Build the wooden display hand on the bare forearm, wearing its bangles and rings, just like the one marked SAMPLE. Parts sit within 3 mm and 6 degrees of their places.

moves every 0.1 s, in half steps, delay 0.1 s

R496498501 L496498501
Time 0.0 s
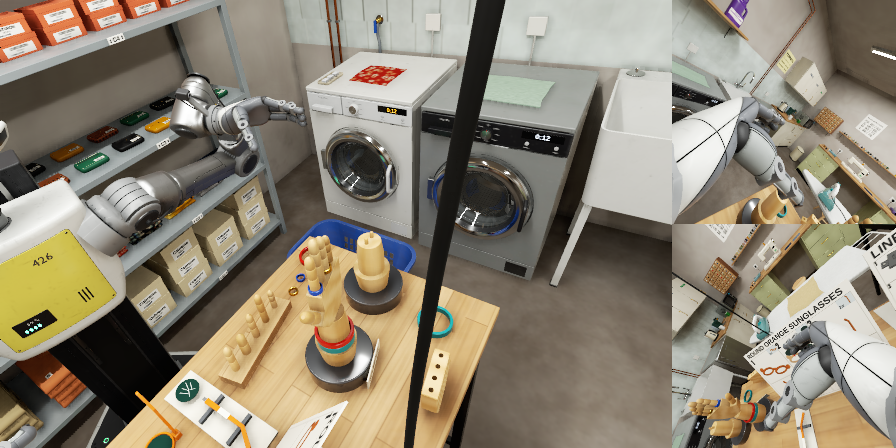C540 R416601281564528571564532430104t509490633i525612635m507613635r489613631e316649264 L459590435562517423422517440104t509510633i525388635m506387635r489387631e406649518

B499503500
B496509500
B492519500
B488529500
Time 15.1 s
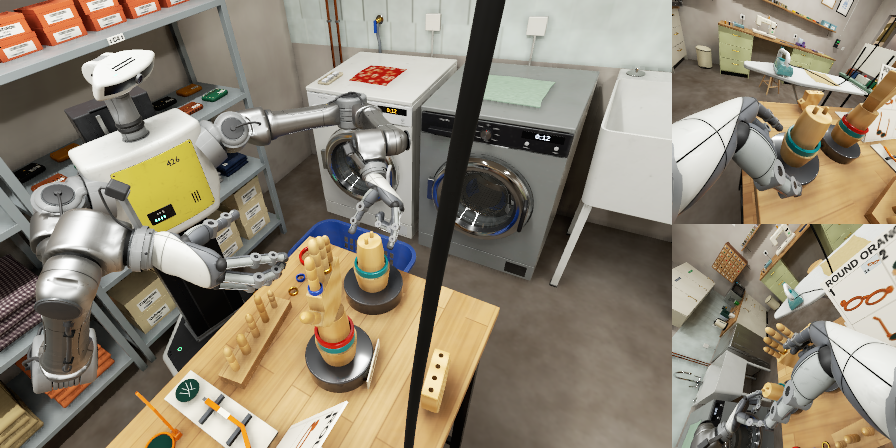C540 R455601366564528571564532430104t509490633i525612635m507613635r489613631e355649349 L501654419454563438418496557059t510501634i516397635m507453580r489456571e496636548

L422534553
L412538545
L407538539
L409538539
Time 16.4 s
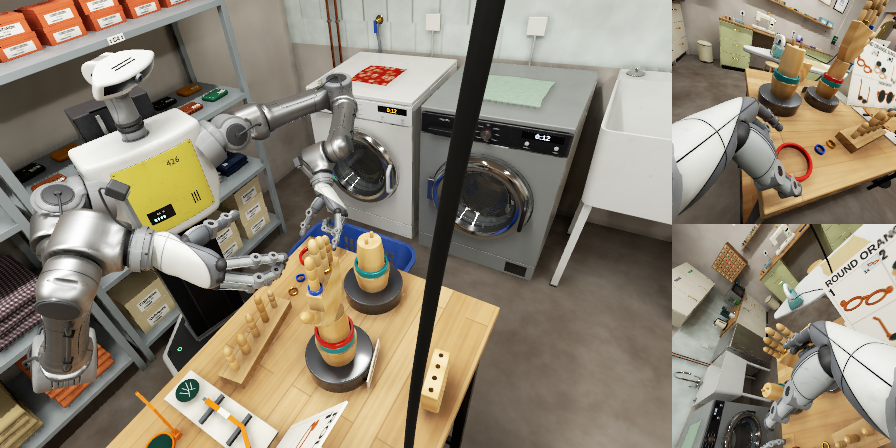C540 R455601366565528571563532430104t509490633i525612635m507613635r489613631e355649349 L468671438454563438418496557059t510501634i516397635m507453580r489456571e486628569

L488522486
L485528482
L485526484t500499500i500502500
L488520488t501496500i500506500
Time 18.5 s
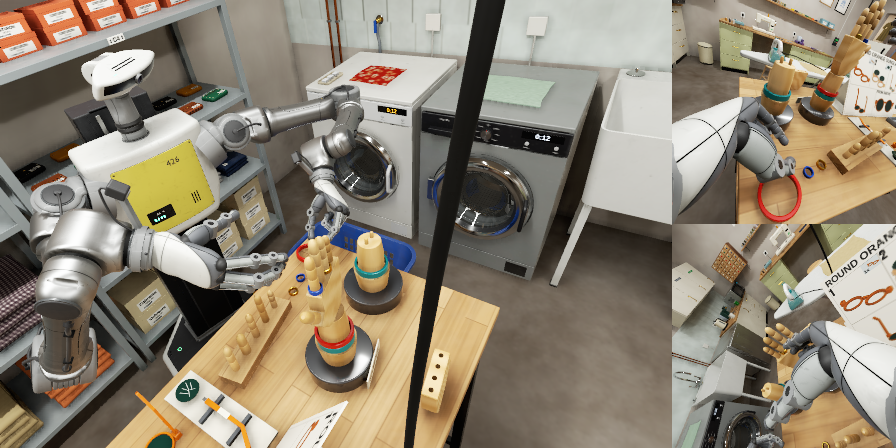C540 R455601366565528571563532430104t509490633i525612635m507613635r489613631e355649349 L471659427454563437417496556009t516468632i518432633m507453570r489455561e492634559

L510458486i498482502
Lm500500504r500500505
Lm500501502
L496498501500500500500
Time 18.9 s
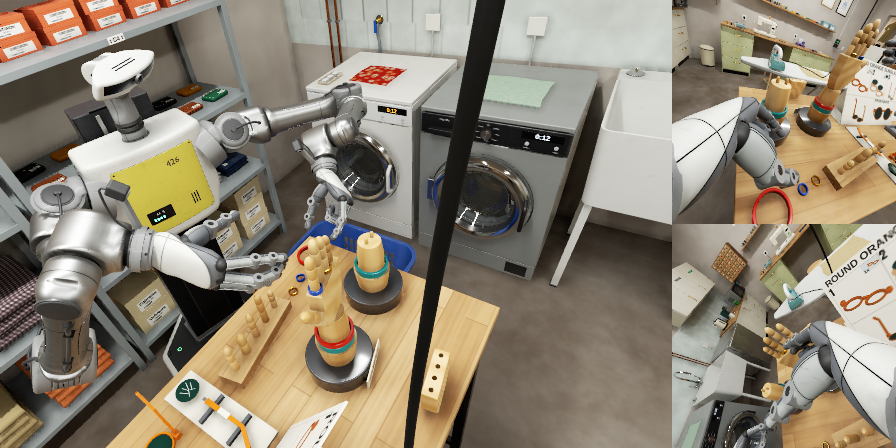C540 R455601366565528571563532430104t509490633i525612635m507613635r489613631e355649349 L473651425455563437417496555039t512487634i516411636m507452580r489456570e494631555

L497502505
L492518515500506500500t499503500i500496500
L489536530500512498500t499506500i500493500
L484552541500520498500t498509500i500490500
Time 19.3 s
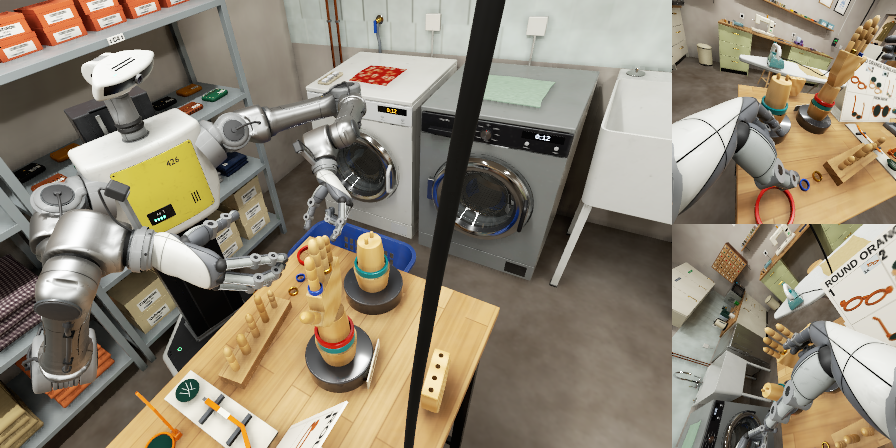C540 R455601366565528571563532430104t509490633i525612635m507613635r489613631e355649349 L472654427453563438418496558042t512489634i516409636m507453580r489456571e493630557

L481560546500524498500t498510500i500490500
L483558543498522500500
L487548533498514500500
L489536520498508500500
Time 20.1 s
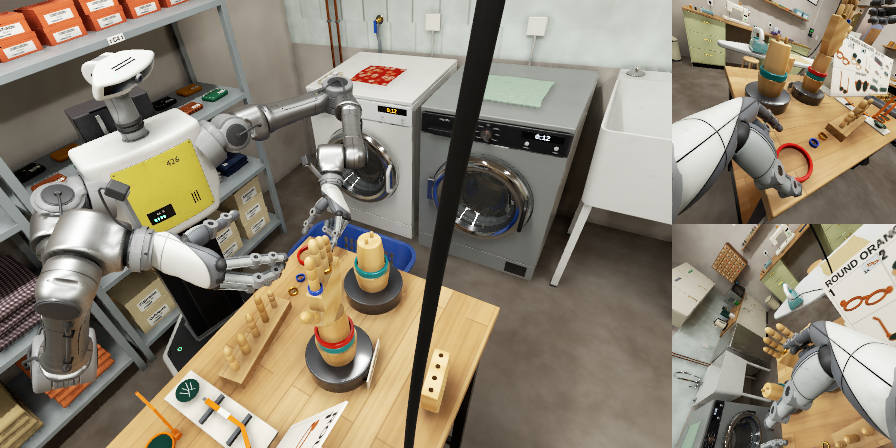C540 R455601366565528571563532430104t509490633i525612635m507613635r489613631e355649349 L468671438443563447430497571059t510501634i516398636m507453580r489456571e486631569

L489508494500500498500
L482522489
L479528485
L484526486
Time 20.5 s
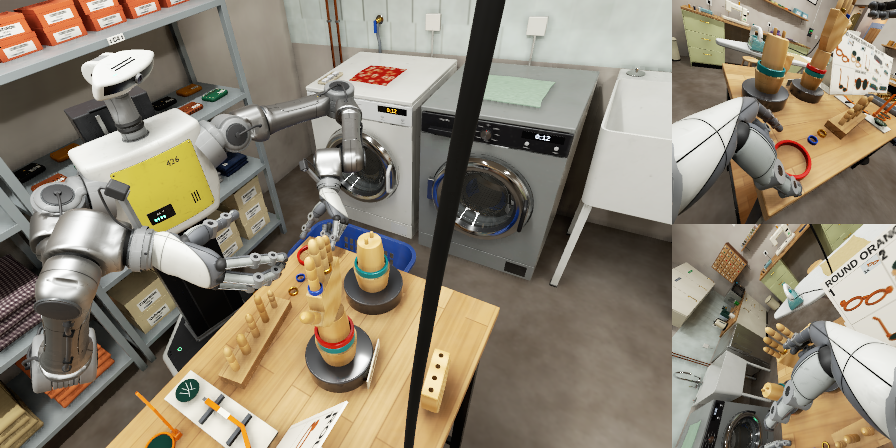C540 R455601366565528571563532430104t509490633i525612635m507613635r489613631e355649349 L466674436443563447430497571059t510501634i516398636m507453580r489456571e487634568

L486520490t500497500i500504500
L491512493t501493500i500507500
Lt501490500i500510500
L496500501t501490500i500509500
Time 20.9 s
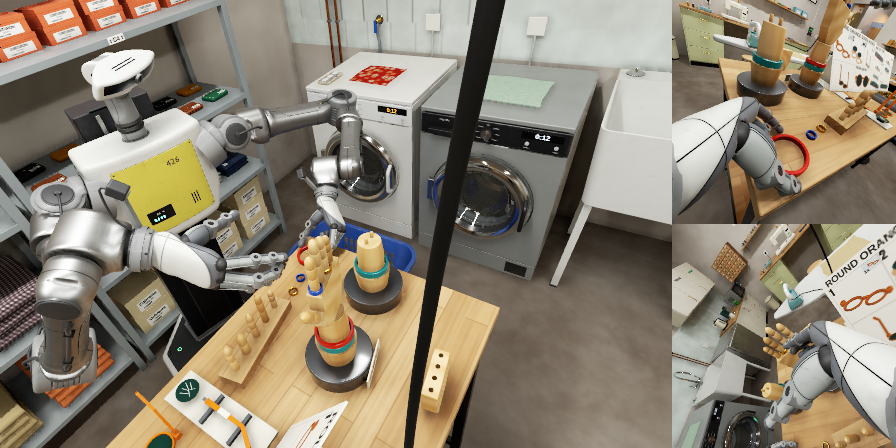C540 R455601366565528571563532430104t509490633i525612635m507613635r489613631e355649349 L464678434443563447430497571052t511497634i516403636m507453580r489456571e487640565

Lt500498500i501502500
Lt500492500i501508500m500500498r500500498
Lt500483499i501517499m500500496r500500497
Lt501479498i501521498r500500497
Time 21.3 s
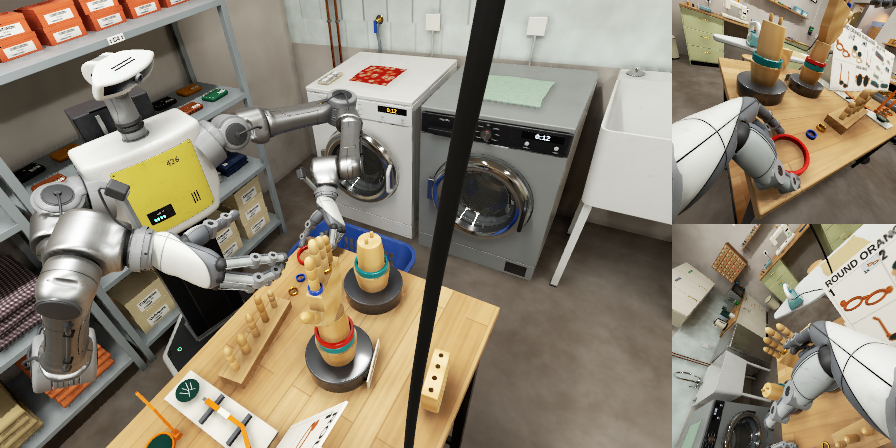C540 R455601366565528571563532430104t509490633i525612635m507613635r489613631e355649349 L464678435443563447430497571046t511493634i517408636m507453579r489456570e488640565

L498498500t501479498m500500497r500500497
L498488500t502476498i502522498m500500497r500500497
L498478498t501476498m500500497r500500497
L503470493500498498500t501477498m500500497r500500497
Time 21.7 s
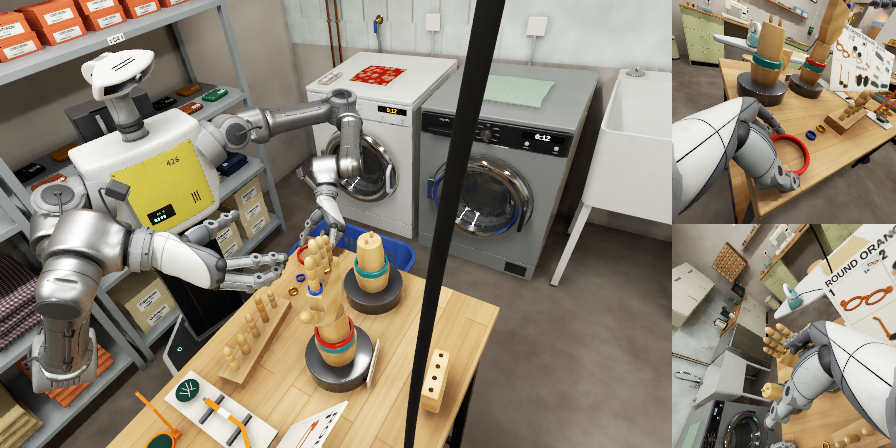C540 R455601366565528571563532430104t509490633i525612635m507613635r489613631e355649349 L464677435443563447430497571045t512492634i517409636m507453575r489456566e488639565

L510462486500496500500t501477498m500500497r500499497
L517448479500494500500t501477498m500500497r500499497
L524434474500492500500t501477498m500500497r500499497
L529420469500490498500t502477498m500500497
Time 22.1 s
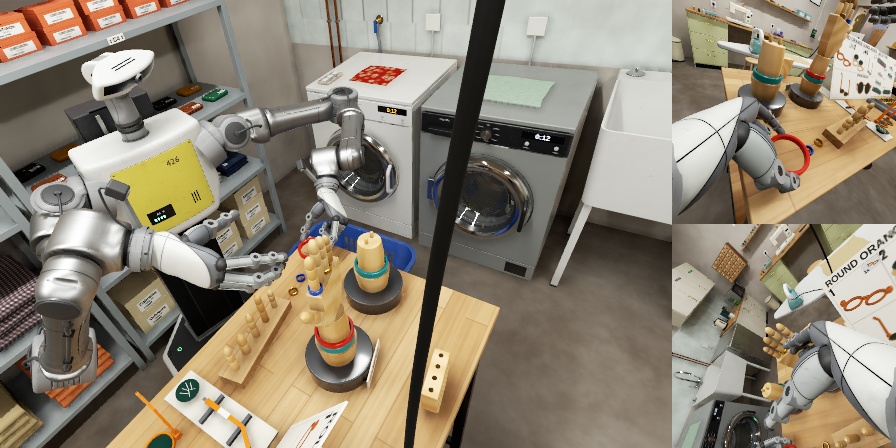C540 R455601366565528571563532430104t509490633i525612635m507613635r489613631e355649349 L467668431445563445428497569045t512492634i517409636m507453571r489455563e489637563

L531410467500488498500t502477498m500499498r500499498
L531408465500488500500t502477498m500499498
L533408464500486500500t502477498m500499499r500499499
L537410464500486500500t502477498
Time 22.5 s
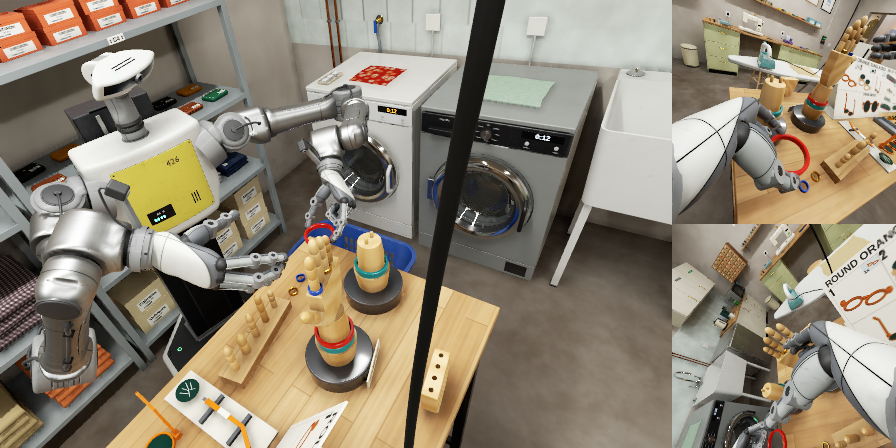C540 R455601366565528571563532430104t509490633i525612635m507613635r489613631e355649349 L474650424450563441422497562045t512492634i517409636m507452568r489454560e493632555

L540412461498486498500t502477498
L549422455498488498500t502477498
L557436450500488500500t502477498
L564460447500490500500t502477498
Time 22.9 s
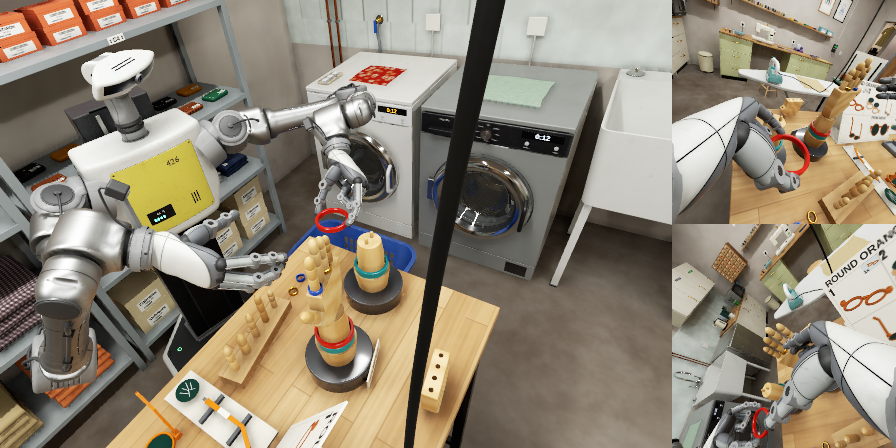C540 R455601366565528571563532429104t509490633i525612635m507613635r489613631e355649349 L485633415456563436417497555045t512492634i517409636m507452568r489454560e498628544

L566480447500492498500t502477498
L558498456t502477498
L545504466498496498500t502477498
L531510477t503477498
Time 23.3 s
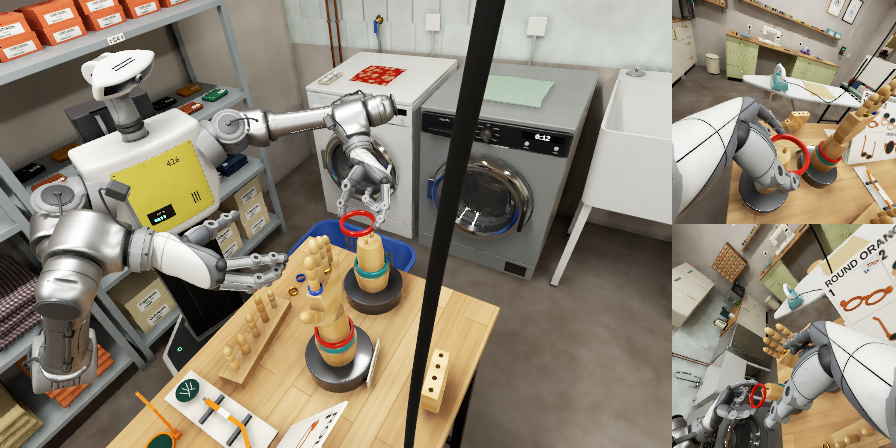C540 R455601366565528571563532430104t509490633i525612635m507613635r489613631e355649349 L498629404458563435414497552045t512492634i517409636m507452568r489454560e501630532

L518508485t503477498
L507506493t503477498
Lt503477498
Lt503477498
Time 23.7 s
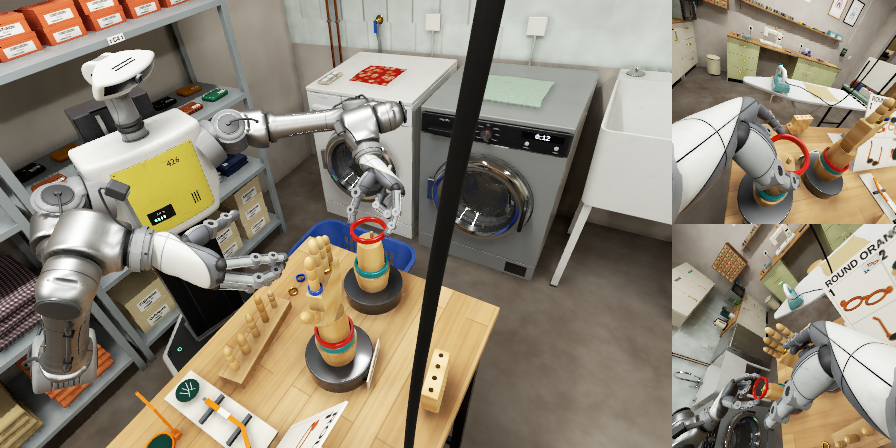C540 R455601366565528571563532430104t509490633i525612635m507613635r489613631e355649349 L502631401459563434414497551045t512492634i517409636m507452568r489454560e502632529

Lt503477498
L496502503
L496516503500500502500
L497532505501500504500
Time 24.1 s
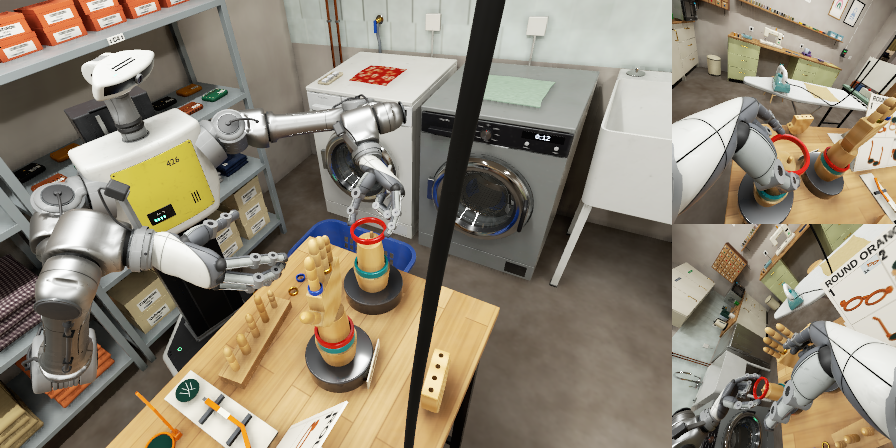C540 R455601366565528571563532430104t509490633i525612635m507613635r489613631e355649349 L502632401459563434414498551045t512492634i517409636m507452568r489454560e502632529

L496546503
L498550502500500502500
L496552501
L496550501
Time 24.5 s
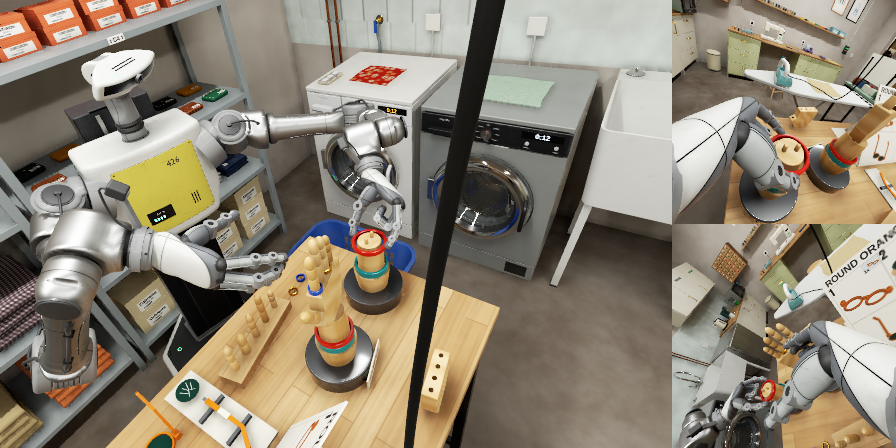C540 R455601366565528571563532430104t509490633i525612635m507613635r489613631e355649349 L502641402458562434414495551045t512492634i517409636m507452568r489454560e501636531

L496546501
L498540500
L498526500
L496516501
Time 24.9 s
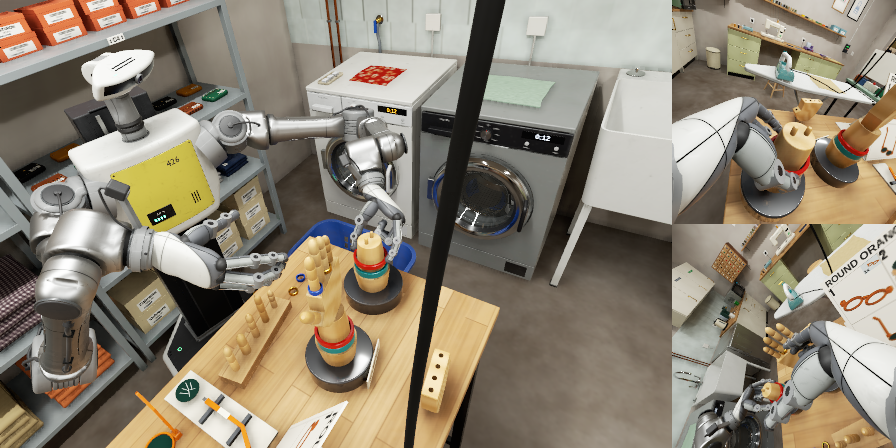C540 R455601366565528571563532430104t509490633i525612635m507613635r489613631e355649349 L502651402458562434414495551045t512492634i517409636m507452568r489454560e500641533

hold
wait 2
L498496500t502488500i500511500
Lt500499500i500501500
L498496500t500501500i500499500
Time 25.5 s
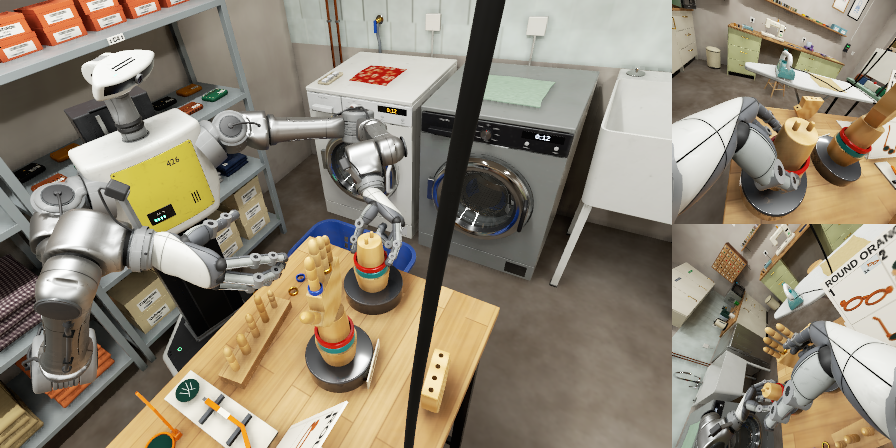C540 R455601366565528571563532430104t509490633i525612635m507613635r489613631e355649349 L502653402458562434414495551045t512492634i517408636m507452568r489454560e500642533

hold
Lt500501500
Lt500501500i500499500
Lt499505500i500495500m500500501r500500501
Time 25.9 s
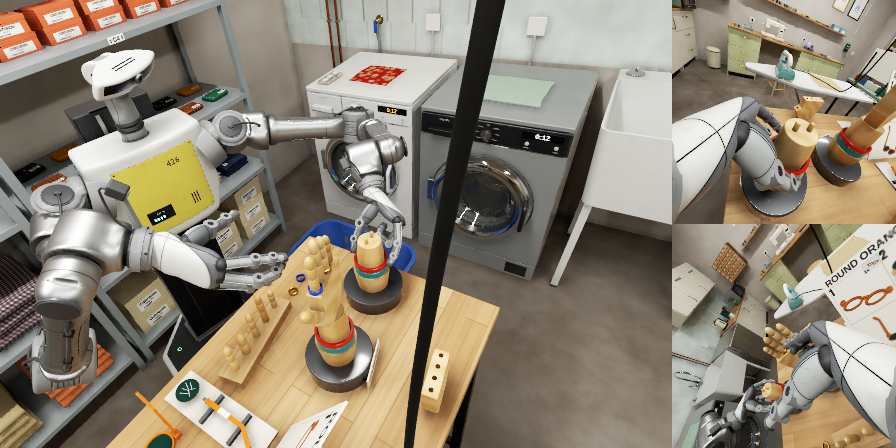C540 R455601366565528571563532430104t509490633i525612635m507613635r489613631e355649349 L502652402458562434414495551048t511494634i517407636m507452568r489454560e500642533

Lt499506500i500492500m500501506r500502505
Lt499504500m500502508r500503507
L496494501t500501500i500498500m500502508r500503507
L496476501m500500506r500501506
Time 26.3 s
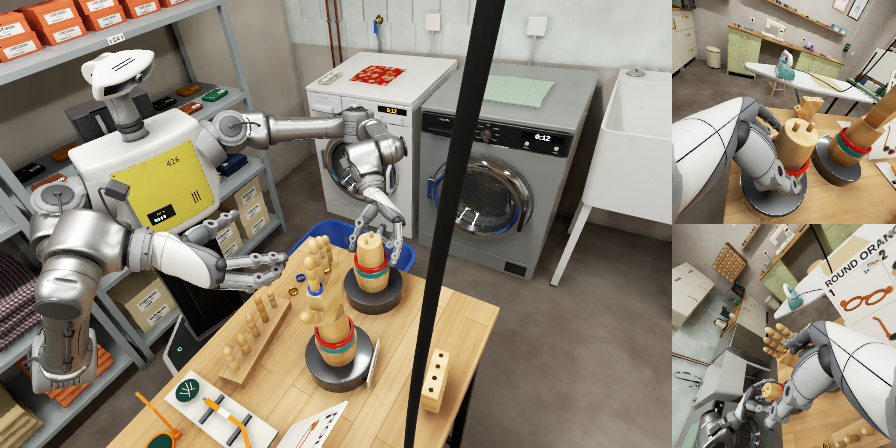C540 R455601366565528571563532430104t509490633i525612635m507613635r489613631e355649349 L502652402458562434414495551057t510499634i517399636m507453573r489456565e500642533

L496454501m500499504
L498436498
L499424492500498498500i499500500r500500501
L500426478m500500501r500500501
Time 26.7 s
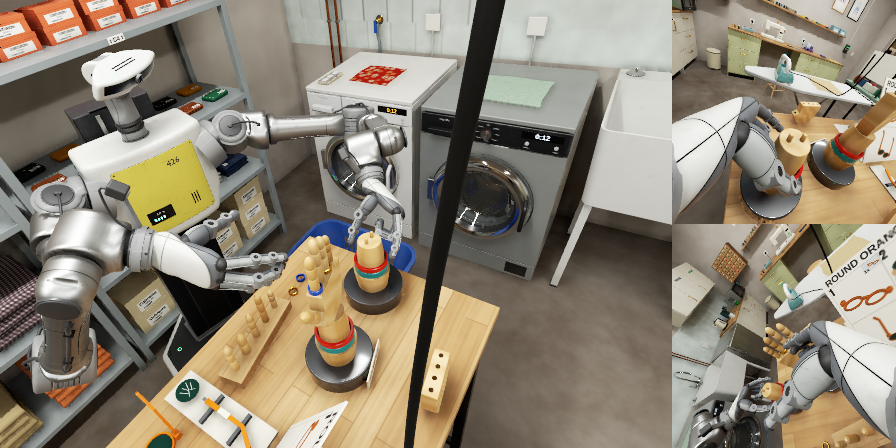C540 R455601366565528571563532430104t509490633i525612635m507613635r489613631e355649349 L502644402458562434414495551056t511499634i517400636m507453579r489457570e501638532

L502438461500496498500
L507462444498496500500
L513486433496496499500
L522516423496496499500
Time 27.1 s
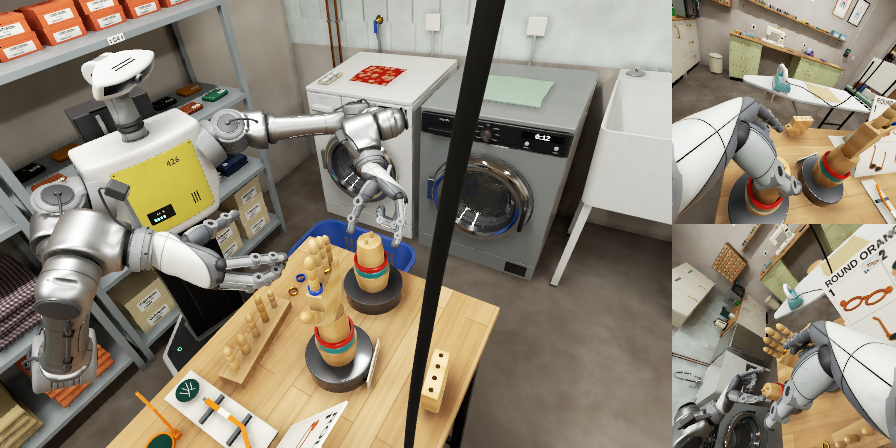C540 R455601366565528571563532430104t509490633i525612635m507613635r489613631e355649349 L503632394460562433413496549056t511499634i516400636m507453580r489457571e503633522

L527538419496496499500
L531556428
L531564444
L526554463
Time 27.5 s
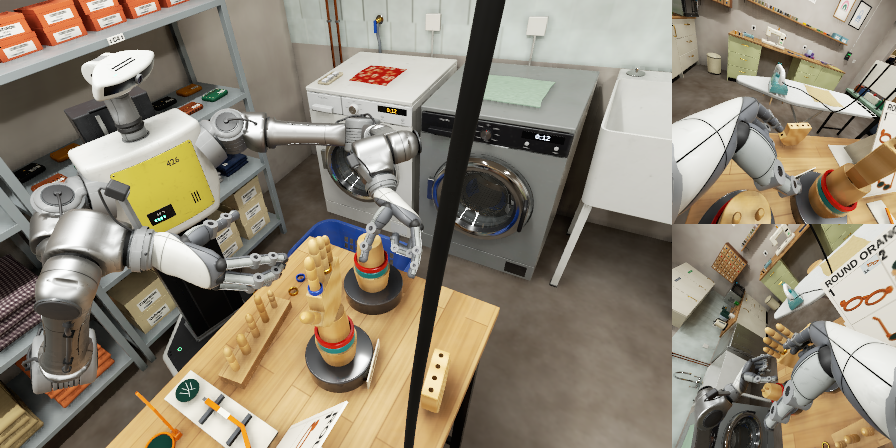C540 R455601366565528571563532430104t509490633i525612635m507613635r489613631e355649349 L509639378461561431412497548056t511499634i516400636m507453580r489457571e502638507

L519538479498498500500
L511520490
L504506497498498498500
hold
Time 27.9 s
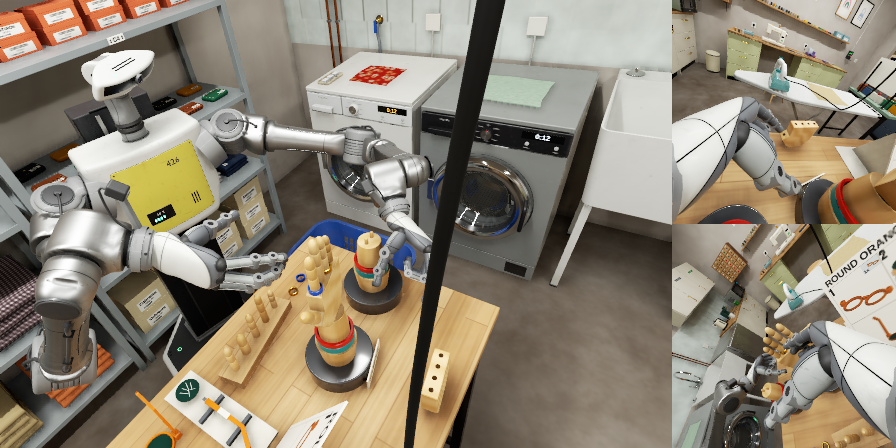C540 R455601366565528571563532430104t509490633i525612635m507613635r489613631e355649349 L514648372461560431412497547056t511499634i516400636m507453580r489457571e501643502

L496498503
hold
Lt500501500i501498500m500500504r500500501
Lt499505500i504494500m499499521r500502514
